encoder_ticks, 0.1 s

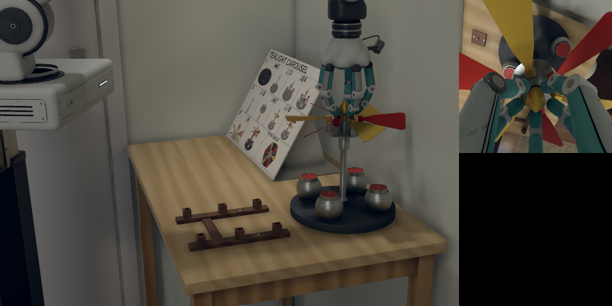R joints -16 45 77 0 59 116, 679 177 1020, 0 0 -100, -17 -99 0, 32, tips 0 -25 146, 22 -8 146, 14 19 146, -14 19 146, -23 -8 146. Torso joints 758. Base. Camera 655 -1158 1357, -16 94 -31, 99 16 -3
1867,2554,2922,2045,2714,3364,32,0,-25,146,22,-8,146,14,19,146,-14,19,146,-23,-8,146,758,0,0,2048

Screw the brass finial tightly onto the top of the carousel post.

1867,2553,2923,2045,2713,3068,31,0,-23,146,22,-8,146,14,20,147,-14,20,147,-23,-8,146,758,0,0,2048
